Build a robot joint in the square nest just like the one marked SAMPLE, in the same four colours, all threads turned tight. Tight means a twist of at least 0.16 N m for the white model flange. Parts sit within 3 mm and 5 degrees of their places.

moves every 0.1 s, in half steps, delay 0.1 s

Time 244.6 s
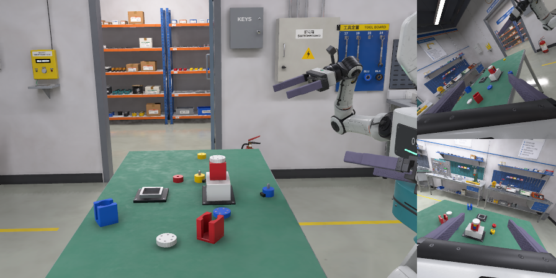C514 R563542586405529485483496598128e638581641 L589569463437507577572542555128e665630397

hold
L497498501500502493500
L497492501501506482500
L502494508498504464500
L509500517491500444500
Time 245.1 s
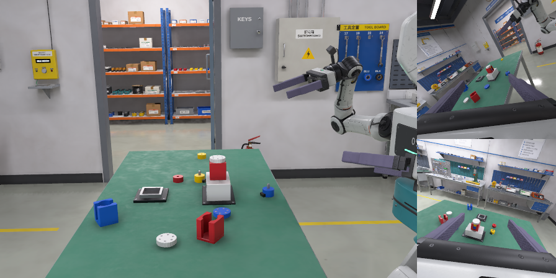C514 R563542586405529485483496598128e638581641 L589568463440513579577535553128e663626394

L516508516488492437500
L518512513485484443500e465374445
L521514512484480449500e445400475
L521516512483478453500e432414497
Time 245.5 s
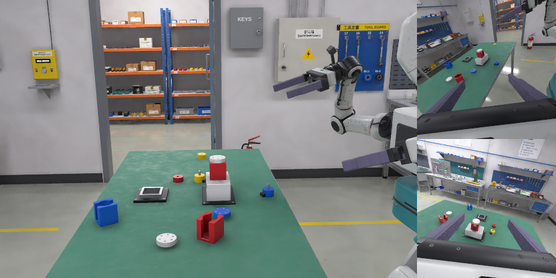C514 R563542586405529485483496599128e638581642 L592570466447547571582504558128e654599378

L522516513482474455500
L524518514481470457500
L529522514477462456500
L533526515471456458500
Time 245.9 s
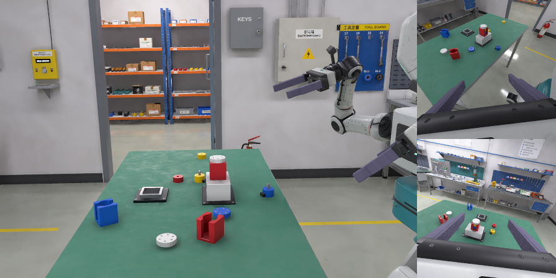C514 R563542586405529485483496599128e639581642 L597574469455573552565487575128e638580380

L534532513469454470500e433396556
L532536512471458483500e465396544
L524532507481472496500e489428526
L513522501490488506500e501464510
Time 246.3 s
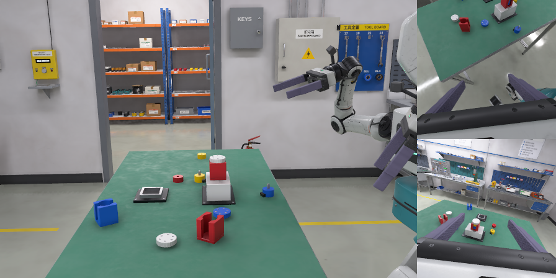C514 R563542586405529485483496599128e639581642 L604581472459589519535496593128e624557391

L505512499e504488500
L502504501499500502500
hold
hold
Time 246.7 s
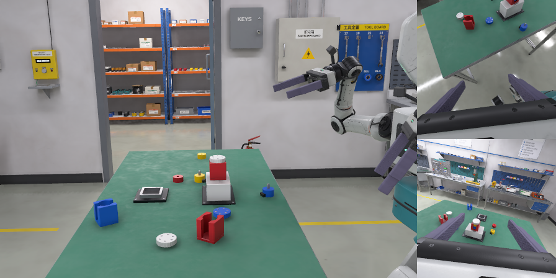C514 R563542586405529485483496598128e638581641 L605584472455588515532500595128e624552393

hold
B504500493
B512500479
B521499464
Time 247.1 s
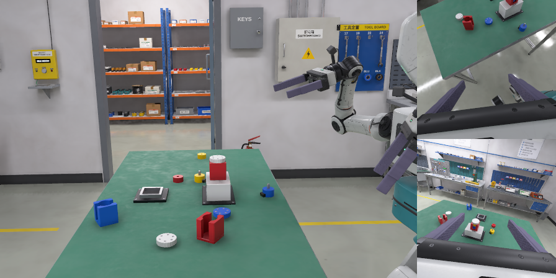C514 R563542587405529487485496599128e639581642 L604584473455588516534500594128e623552393

R496502502 L496502502 B528499451
B534498441
R501500503 B538498434
B539498431
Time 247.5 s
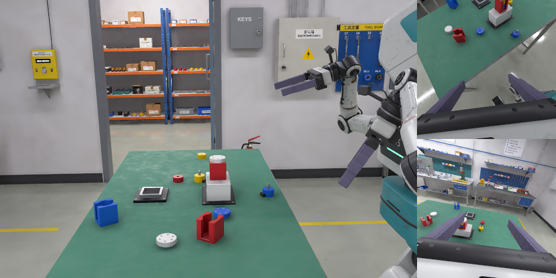C514 R564542604404529502501496600128e646581645 L586584485459588523549500587128e595552401

B538498432
B536497436
B532498444
B525499455
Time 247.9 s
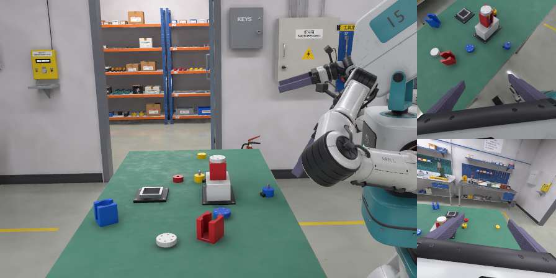C514 R569542625407529521521496598128e658582648 L566584503465588531565500576128e558552420

B517499469
R502498497 B509500485
R499500497 L501498498 B507500502
B518500520
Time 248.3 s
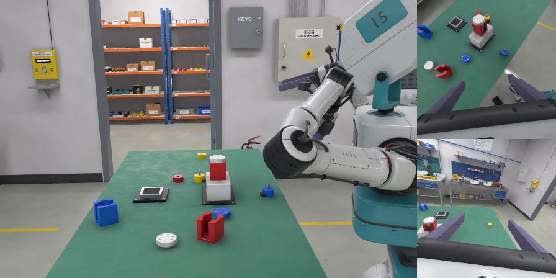C514 R571542633409529528528496596128e664581649 L559584512467588533571500570128e541552432

B533501536
R490504501 L495504501 B544502545
B544502544
L501500498 B535501535
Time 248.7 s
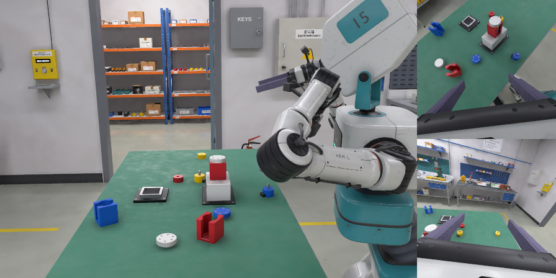C514 R543542627406529518518496598128e639581653 L545584506463588529563500578128e537552426

B519500520
R506498501
hold
hold
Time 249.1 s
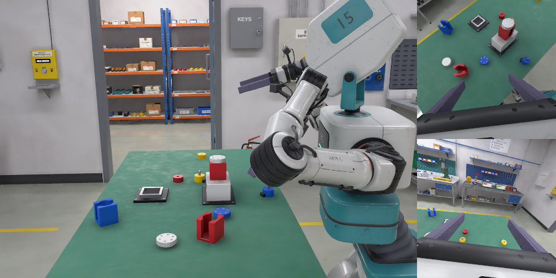C514 R531542624405529513513496599128e619581656 L539584503462588528559500581128e534553421

hold
hold
hold
R499504506500492500464 L489502487500496500500e515496483
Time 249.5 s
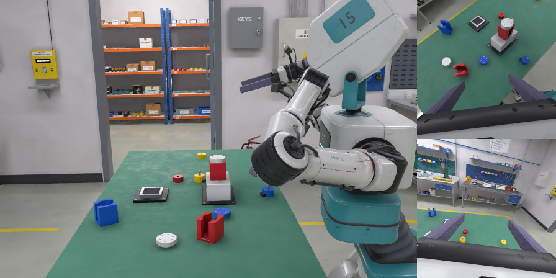C514 R531542624405529513513496599128e620581656 L539584503462588528559500581128e534552422

R497508510501482498500 L475506471497488501500e528488461
R492518502503468495500 L455508450496480502500e544490440
R487530490504458493500 L440510432498474503500e547510435
R482540467506456494500 L431512420498470503500e542528439
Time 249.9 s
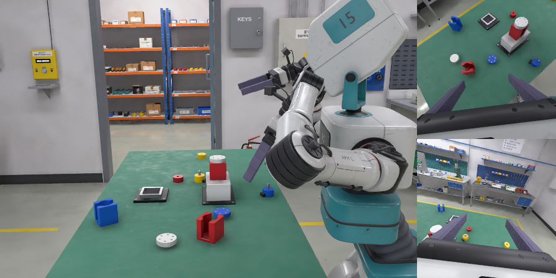C514 R530545625405531496494494600105e617589654 L532585495458588522549502587128e540551414

R479546444508456493500 L427514418498468503500e540530447
R478548427508460493500 L427514418500468504500
R478548415507464495500 L428512416500468504500
R479548409509468496500 L428514416500468504500
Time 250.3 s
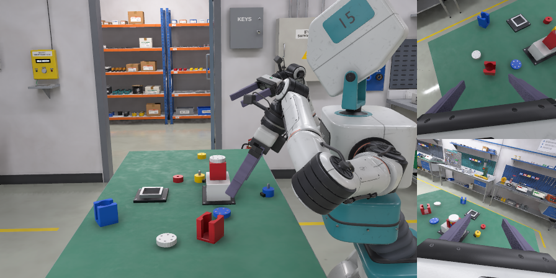C514 R525555612413537468462490592092e613597652 L516588477453587511528503596128e549557401

R478548406509470496500 L427514418500468507500
R480546403506470497500 L429518419500470507500
R480546400505472496500 L429520419503470506500
R481546398505472496500e477468507 L434524427503472506500
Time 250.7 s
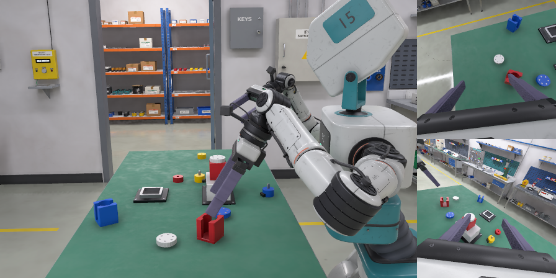C514 R521566591423542451442486580092e612595652 L500592459448586500504503600128e557564394

R481546398505474499500e456484500 L446526438504478505500
R479544397503474499500e427510485 L463524460502486504500
R480544396504474498500e408530472 L480522479501492503500
R480544396504476498500 L492514493
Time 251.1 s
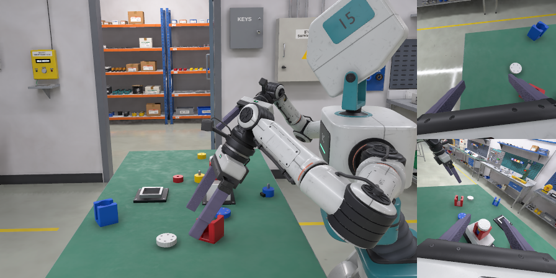C514 R516576568436546439426485566092e602592652 L490597447447584494490500599128e562567391

R479544393504478498500
R479544393502478497500
R481544394502480497500
R481546394503482495500
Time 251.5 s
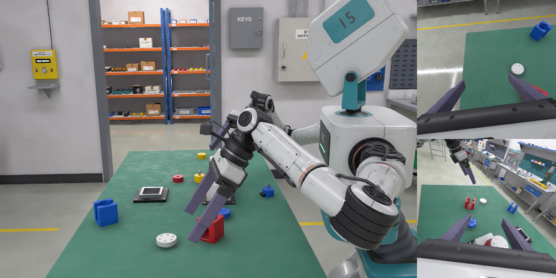C514 R512586544449549429415486551092e581600642 L489599447446584494489500599128e563568391

R480544391504484493500
R480544391508488491500
R482546392510492487500
R483544395515498483500
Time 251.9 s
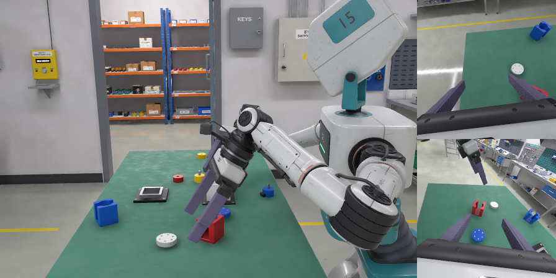C514 R508596520461555427409489540092e564604626 L489598447446584494489500599128e563568391

R485542399519504479500
R490536413526514476500
R495528432529522475500
R497516457522520483500
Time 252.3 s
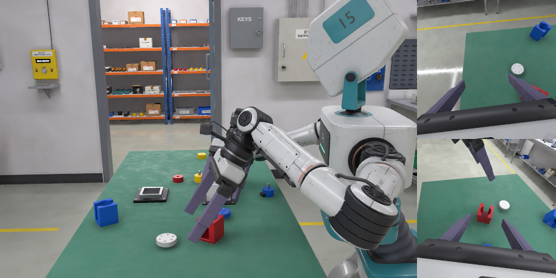C514 R505605500468572439410498544092e548598604 L489598447446584494489500599128e563568391

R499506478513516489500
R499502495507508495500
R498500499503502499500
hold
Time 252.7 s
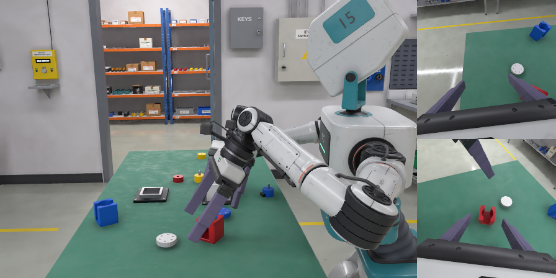C514 R505607495469580449414500552092e543590593 L489598447446584494489500599128e563568391

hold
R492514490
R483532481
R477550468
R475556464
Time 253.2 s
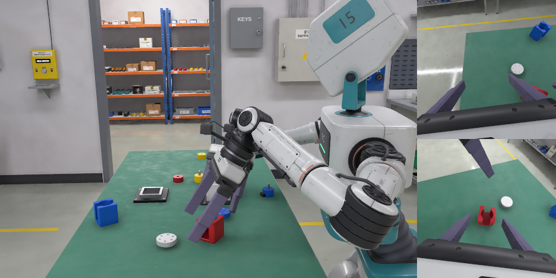C514 R503610493469580449415500552092e543592591 L489598447446584494489500599128e563568391

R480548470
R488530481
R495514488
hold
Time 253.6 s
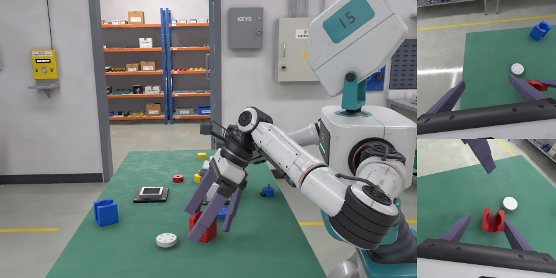C514 R499620487469580449415500552092e543595586 L489598447446584494489500599128e563568391

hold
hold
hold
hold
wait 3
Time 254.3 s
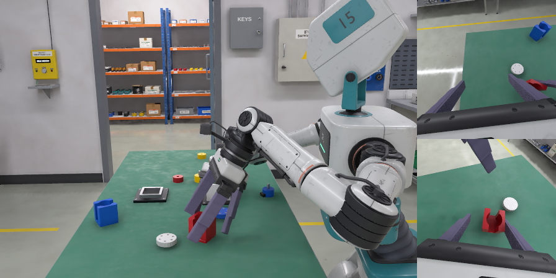C514 R499621486469580449415499552092e543596586 L489598447446584494489500599128e563568391

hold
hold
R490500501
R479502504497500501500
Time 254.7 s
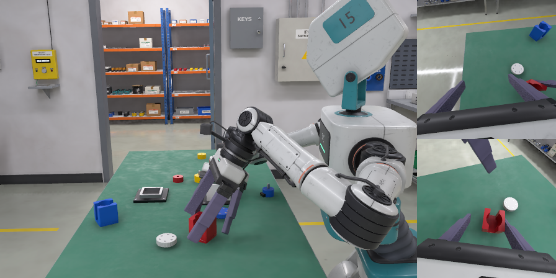C514 R499621486469580449414500552092e543596586 L489598447446584494489500599128e563568391

R476500505
R481500505
R490498501
hold
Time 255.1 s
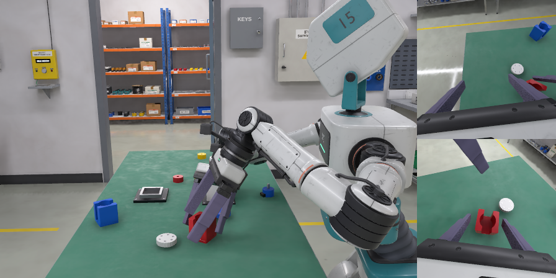C514 R494621487469579448415500552092e543595586 L489598447446584494489500599128e563568391

R500500500
hold
R500500500500500500460
R500500500500500500460
R500500500500500500460
hold
R500500500500500500460
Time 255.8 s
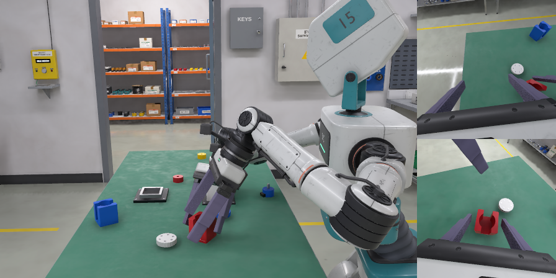C514 R494621487469579448414500552077e543595586 L489598447446584494489500599128e563568391

R500500500500500500478
hold
hold
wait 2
R500484500
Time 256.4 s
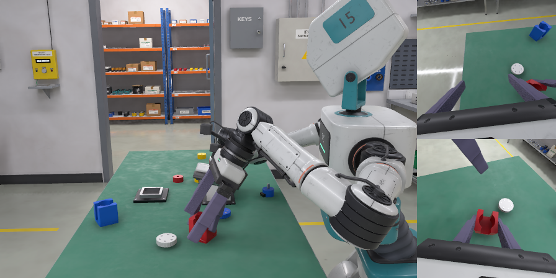C514 R494621487469579448415500552056e543595586 L489598447446584494489500599128e563568391

R497466505500502500500
R486454524501510498500
R470454547502518497500e494474510
R457462570505526496500e496476519
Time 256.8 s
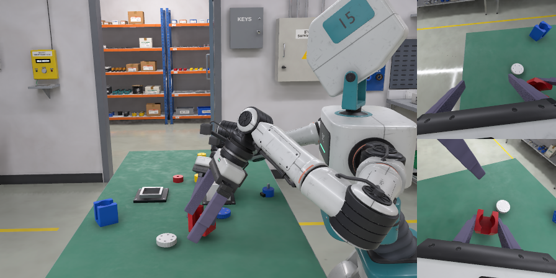C514 R493615489467580449416500555056e542592587 L489598447446584494489500599128e563568391

R449474584506530494500
R445482591505534496500
R445488591505536496500
R444492592504536498500
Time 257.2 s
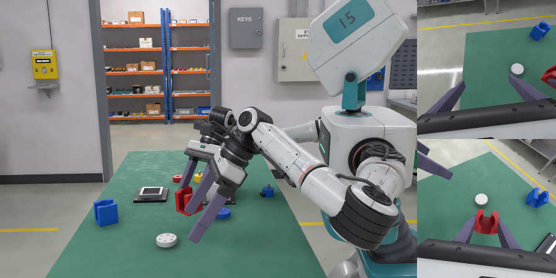C514 R482609507461583460430502572056e542587592 L489598447446584494489500599128e563568391

R444496592503534499500
R444500592502534501500
R444500592502536501500
R445500591502536504500
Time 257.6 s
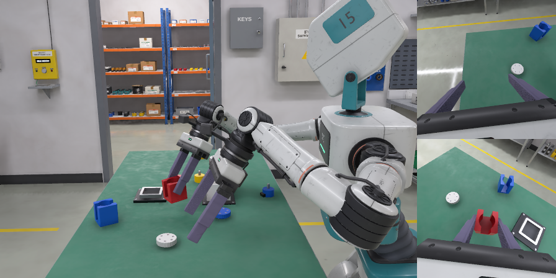C514 R470608527453584473452501588056e543584599 L489598447446584494489500599128e563568391

R447502592501536505500
R446504593499536506500
R446506589498534508500
R451510580498530508500
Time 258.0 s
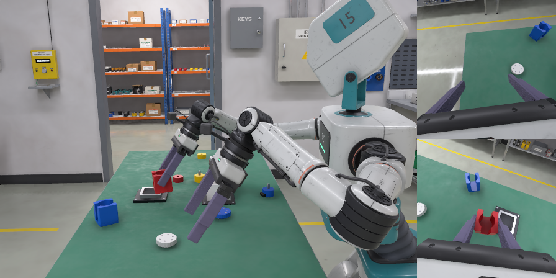C514 R458608548445582488478500598056e544583604 L489598447446584494489500599128e563568391

R461516567499524506500
R475518543500516504500
R488518521501508503500
R496514507
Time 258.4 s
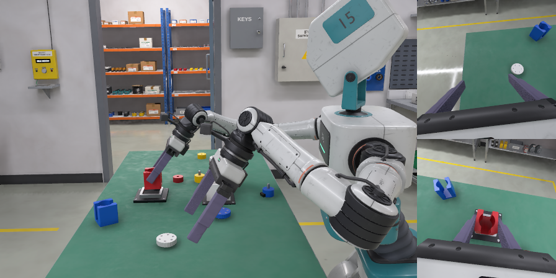C514 R449612562440580497496501600056e545584607 L489598447446584494489500599128e563568391

R500508500
hold
hold
R500500500
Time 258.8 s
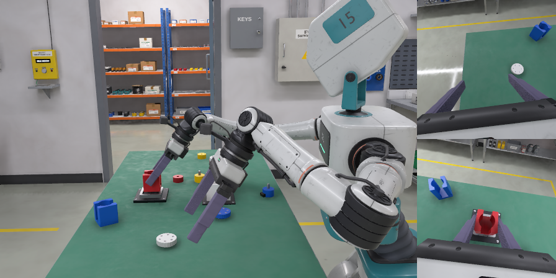C514 R448614563440580498497500600056e546585607 L489598447446584494489500599128e563568391

hold
hold
R501500498
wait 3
R497498501499502502500
R493498500
hold
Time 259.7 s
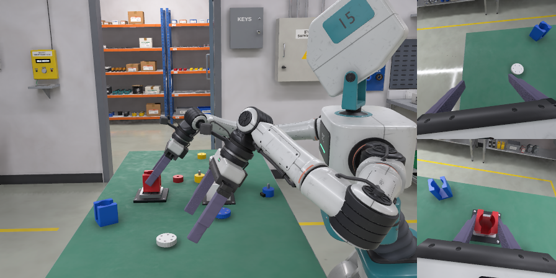C514 R448614563439579498498501600056e546585607 L489598447446584494489500599128e563568391

hold
hold
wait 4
R499500502500502500500
R499502502
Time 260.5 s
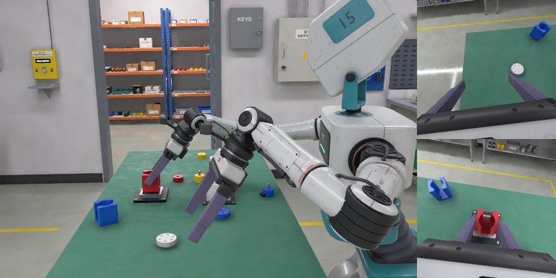C514 R447614563439579498498501600056e545585606 L489598447446584494489500599128e563568391

R499504502
R499506502
R499506502e503510499
R500506500
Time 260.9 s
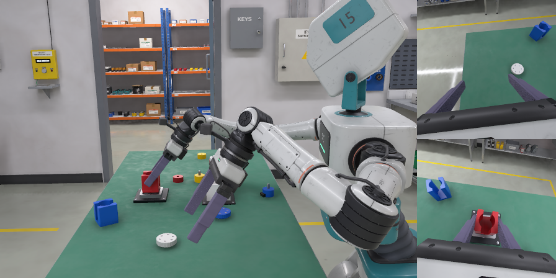C514 R447615563439579499499501600056e546586606 L489598447446584494489500599128e563568391

R501506498
R501506498
R500508500
R500508500
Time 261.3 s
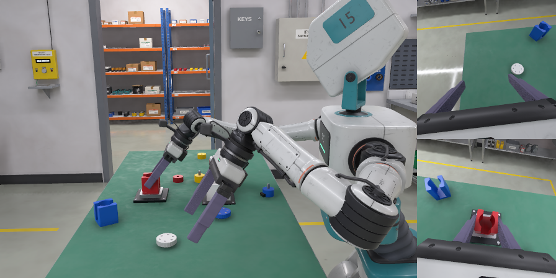C514 R447616563439579499499501600056e546587606 L489598447446584494489500599128e563568391

R502506501
R500506500
R500506500
hold
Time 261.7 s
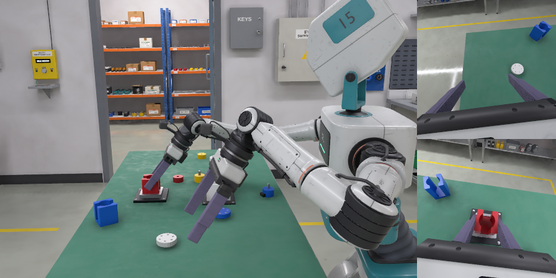C514 R447618563439579499499501600056e546588606 L489598447446584494489500599128e563568391

hold
hold
R500500500500500500524
hold
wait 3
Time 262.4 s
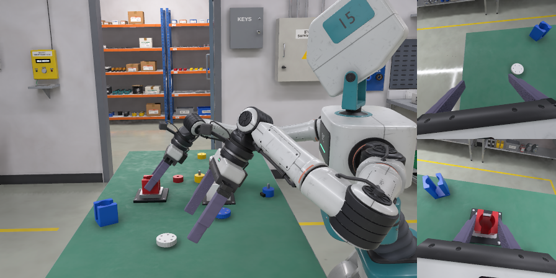C514 R447618563439579499499500600064e546588606 L489598447446584494489500599128e563568391

hold
hold
hold
R500484500
R500462500
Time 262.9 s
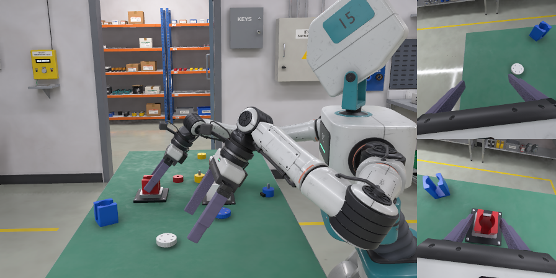C514 R447618563439579499499500600080e546588606 L489598447446584494489500599128e563568391

R503440499
R512426500
R533422499500498500500
R560430496497494501500
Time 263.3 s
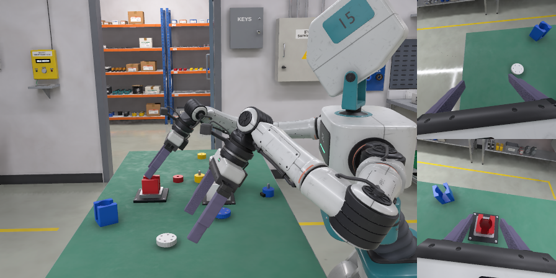C514 R449604563439579499499501600080e545582606 L489598447446584494489500599128e563568391

R586448495498492499500
R603466495499492497500
R612484494499492495500
R617498494499490495500
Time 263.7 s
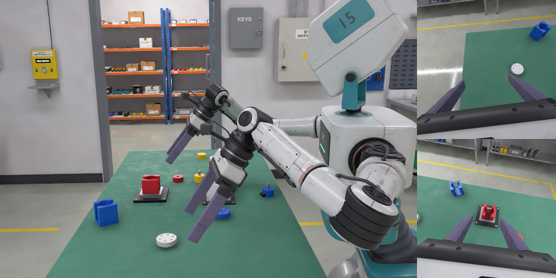C514 R469593562439579494493502600080e548580615 L489598447446584494489500599128e563568391

R617504494501490494500e530490548
R617510494502492492500e535468555
R610516495503494490500e534460550
R594524497504494489500e525476533
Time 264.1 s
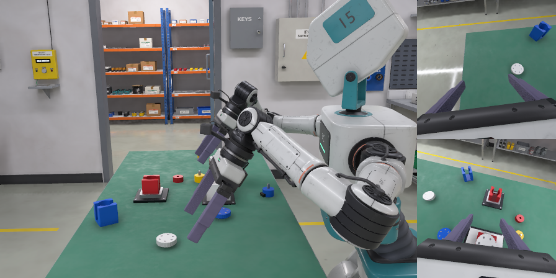C514 R494594561442581491487501599080e556578626 L489598447446584494489500599128e563568391

R562526497e515494518
R536530498501498491500e508508510
R524530498
hold
